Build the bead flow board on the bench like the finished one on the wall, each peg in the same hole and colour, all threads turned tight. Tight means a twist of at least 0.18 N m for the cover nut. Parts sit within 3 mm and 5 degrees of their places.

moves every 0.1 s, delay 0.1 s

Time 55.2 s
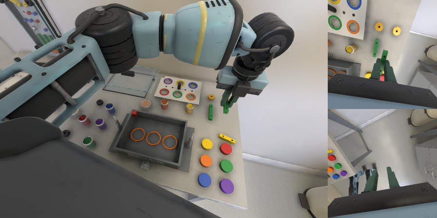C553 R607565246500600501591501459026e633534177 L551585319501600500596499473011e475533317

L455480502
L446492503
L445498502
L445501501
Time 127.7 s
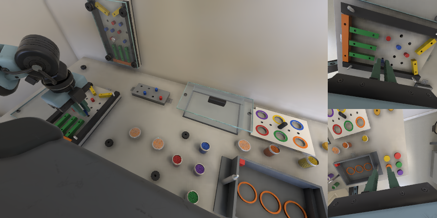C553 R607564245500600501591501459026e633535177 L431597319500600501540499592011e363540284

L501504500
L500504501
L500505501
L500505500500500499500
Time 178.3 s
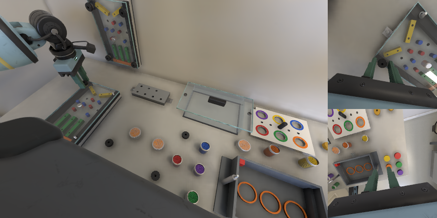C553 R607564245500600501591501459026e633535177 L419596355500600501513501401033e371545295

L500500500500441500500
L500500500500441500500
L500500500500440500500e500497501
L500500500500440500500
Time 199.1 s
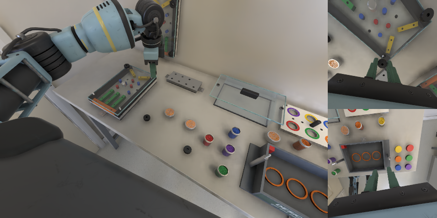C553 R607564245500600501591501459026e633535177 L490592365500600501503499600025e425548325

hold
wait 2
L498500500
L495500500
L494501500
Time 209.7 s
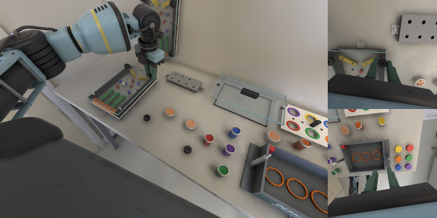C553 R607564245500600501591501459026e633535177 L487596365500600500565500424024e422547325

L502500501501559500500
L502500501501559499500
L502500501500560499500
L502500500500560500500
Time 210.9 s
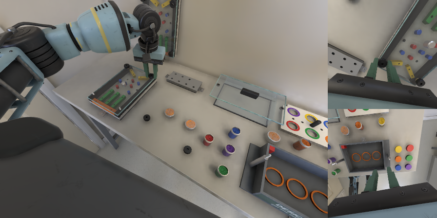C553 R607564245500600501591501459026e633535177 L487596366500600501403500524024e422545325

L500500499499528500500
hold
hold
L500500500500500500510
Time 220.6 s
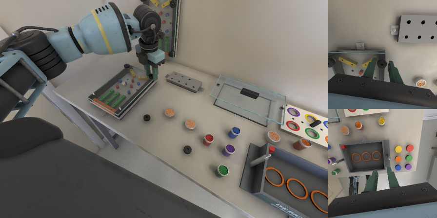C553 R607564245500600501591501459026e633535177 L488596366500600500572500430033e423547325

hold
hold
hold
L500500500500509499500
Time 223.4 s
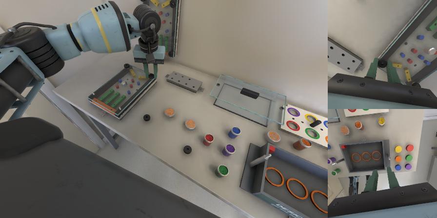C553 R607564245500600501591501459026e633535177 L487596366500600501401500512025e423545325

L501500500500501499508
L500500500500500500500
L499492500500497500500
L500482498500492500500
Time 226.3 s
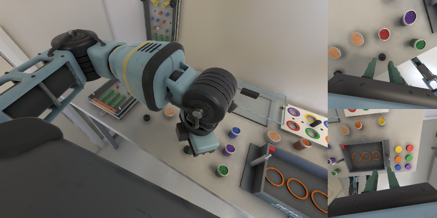C553 R607564245500600501591501459026e633535177 L519595287501600501522501402033e452547324

L500519501
L500511500
hold
hold
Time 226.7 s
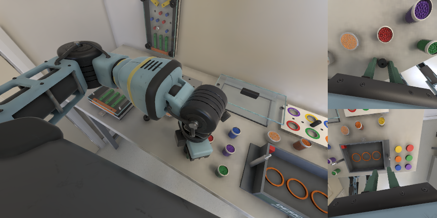C553 R607564245500600501591501459026e633535177 L519606288501600500521500402033e451552324

hold
L500500500500500500483
hold
hold
hold
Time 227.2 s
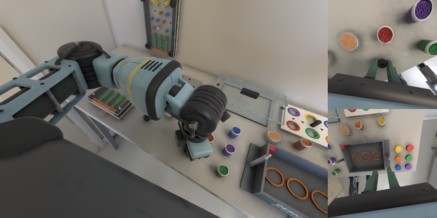C553 R607564245500600501591501459026e633535177 L519606288501600500521500402025e451552324

L500495500
L500485500
L499472501501497500500
L496461502500491500500e497475503
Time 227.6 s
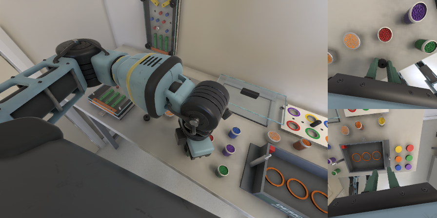C553 R607564245500600501591501459026e633535177 L519601288501600500521500402025e451551324

L486461508500482500500
L470470517500474500500
L458483523500468501500
L454493526500465501500
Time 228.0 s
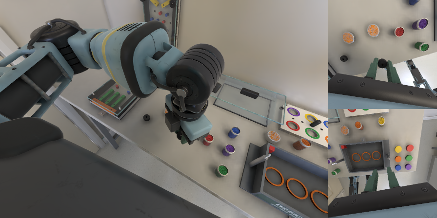C553 R607564245500600501591501459026e633535177 L510587293501600501549500413025e444542326

L454499526500464500500
L455500526500464500500
L455500526500463500500
L454500526500463501500e447495484
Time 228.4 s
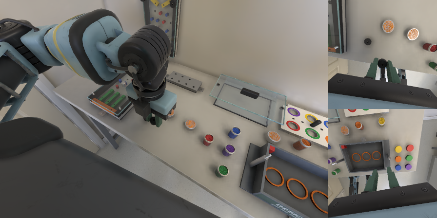C553 R607564245500600501591501459026e633535177 L491586304501600501587499450025e420542325

L453500526500464501500
L453500526500466500500
L456503524500470500500
L462505522500475500500
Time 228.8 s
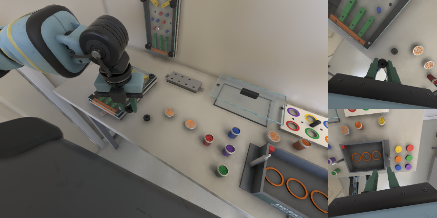C553 R607564245500600501591501459026e633535177 L471587315501600501600499501025e397541317

L474510516500483501500
L488514507500492501500
L497513502500497500500
hold
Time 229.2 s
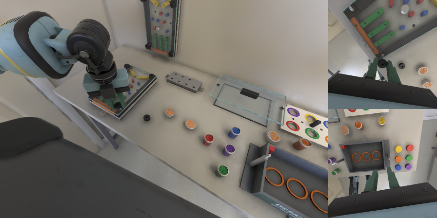C553 R607564245500600501591501459026e633535177 L462591321500600500598500522025e386543310

hold
hold
L500500501
L499501503
L499501505
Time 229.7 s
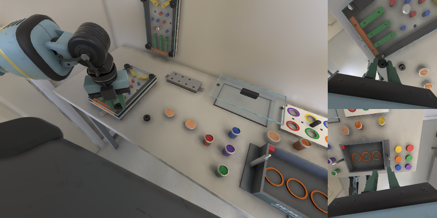C553 R607564245500600501591501459026e633535177 L461592321501600501597499522025e386543310

L499501506
L499501505
L499503502501500501500
L500504500
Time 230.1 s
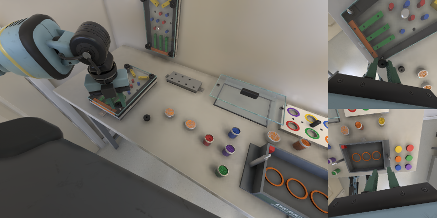C553 R607564245500600501591501459026e633535177 L461592323501600500597499522025e386543309

L500505500
L500505500
L500505500
L500504500
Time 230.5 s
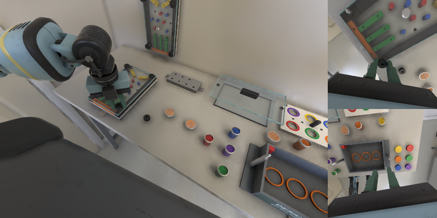C553 R607564245500600501591501459026e633535177 L461594323500600501597500522025e386544310

L500504500
L500504500
hold
hold
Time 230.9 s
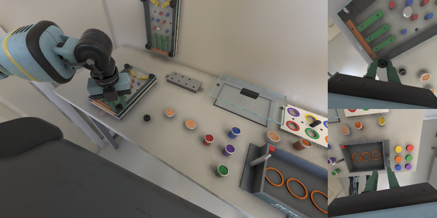C553 R607564245500600501591501459026e633535177 L461596323500600501597500522025e386545310

L500502500500523500500
L500502500500547500500e500496500
L500502500499556500500
L500502500499557500500
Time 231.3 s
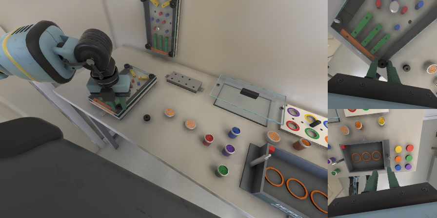C553 R607564245500600501591501459026e633535177 L461596323500600502599500490025e386544310

L500502500500557500500
L500502500500557500500
L500502500500557500500
L500502499500557500500e501498500
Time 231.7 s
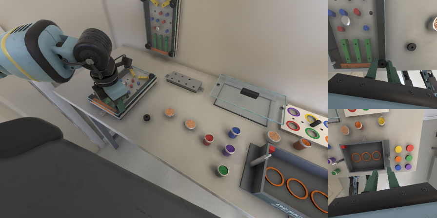C553 R607564245500600501591501459026e633535177 L461596323500600501560501420025e385544309

L500502499500557500500
L500502499500557501500
L500502499500558501500
L500501499500558500500e501499500
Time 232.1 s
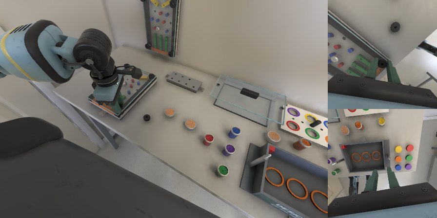C553 R607564245500600501591501459026e633535177 L461596323500600501482501402025e385544309

L500501499500557500500
L500500499500557501500
L500500499500557501500e501498501
L500500499499557500500
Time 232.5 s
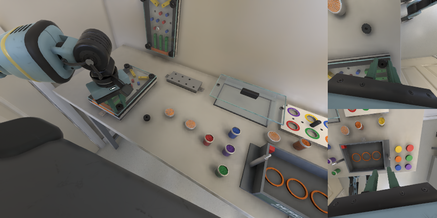C553 R607564245500600501591501459026e633535177 L461596323500600501415501448025e385544309

L500499500499556500500
L500499500500556501500
L500498500500556501500e501497501
L500498500500557501500
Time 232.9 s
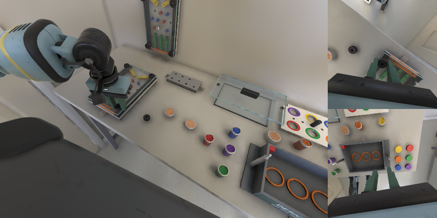C553 R607564245500600501591501459026e633535177 L461596323501600501404500528025e385543309

L500498500500557501500
L500498500500552500500
L500498500500533500500
L500498500500513500500
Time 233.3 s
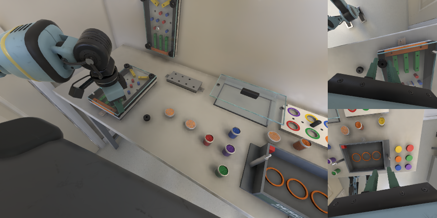C553 R607564245500600501591501459026e633535177 L461596323500600501454500589025e385543309

hold
hold
L500500500
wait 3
L500500500500500500510
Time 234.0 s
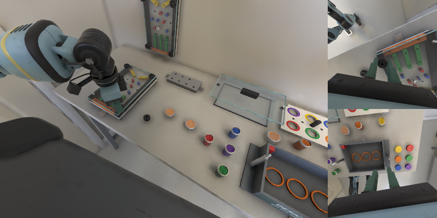C553 R607564245500600501591501459026e633535177 L461596323500600501464499593025e385544309

L500500500500500500508
hold
hold
L500500500500499500500
L500499500500482500500
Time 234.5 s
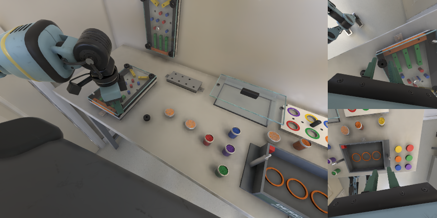C553 R607564245500600501591501459026e633535177 L461596323500600501464499593033e385544309

L500498499500460500500
L500499499500447500500
L500500499500443500500e500499500
L501500500500441500500
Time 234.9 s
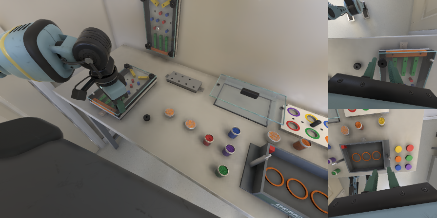C553 R607564245500600501591501459026e633535177 L461595323500600501425500566033e385544309

L501500500500440500500
L500500500500440500500
L500500501500441500500e499498500
L500500500500441500500
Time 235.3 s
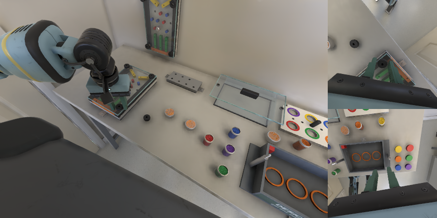C553 R607564245500600501591501459026e633535177 L461596323500600501400500496033e386545309

L500500500500440500500
L500500500500440500500
L500500500501440500500e500500500
L500500500501440500500
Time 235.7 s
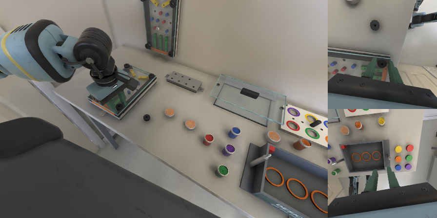C553 R607564245500600501591501459026e633535177 L461595323500600501439500420033e386545310

L500500500500441499500
L500500501500441499500e498499499
L500501500500440500500
L500500500500440500500
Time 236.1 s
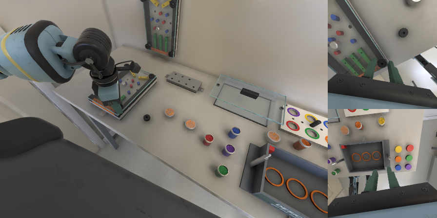C553 R607564245500600501591501459026e633535177 L461596323501600501522501402033e385545309

L500500500500440500500
L500501500500440500500e499498500
L500501500500441500500
L500500500500441500500
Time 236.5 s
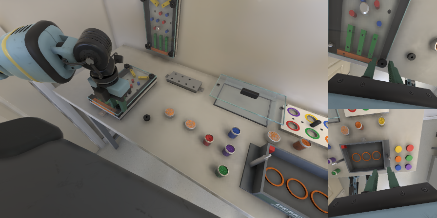C553 R607564245500600501591501459026e633535177 L461596323500600501594500466033e386545309

L500500500500440500500
L500501500500440500500
L500501500500440500500e499497500
L500500500500441500500
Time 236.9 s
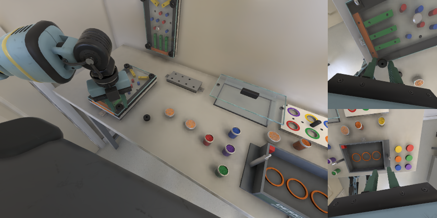C553 R607564245500600501591501459026e633535177 L461596323500600501587499550033e386545309

L500499500500441500500
L500500500500456500500
L500500500500479500500
hold
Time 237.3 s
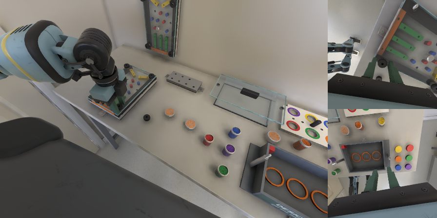C553 R607564245500600501591501459026e633535177 L461596323500600501530499595033e386545309

hold
L500500500500500500483
hold
hold
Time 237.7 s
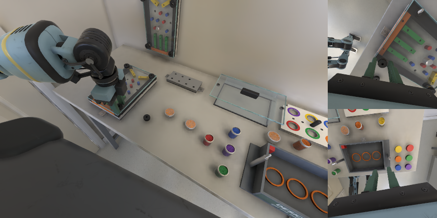C553 R607564245500600501591501459026e633535177 L461596323500600501520499598025e386545309

hold
hold
L500500500500516500500
L500500500500539500500
L500500500500554500500
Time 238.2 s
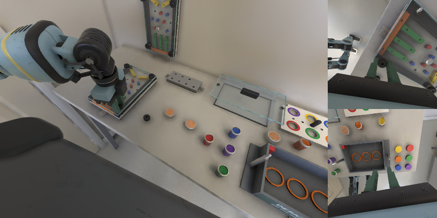C553 R607564245500600501591501459026e633535177 L461596323500600501528499596025e385545309

L500500500500559500500e500497500
L500500500500560500500
L500500500500560501500
L500500500500559501500
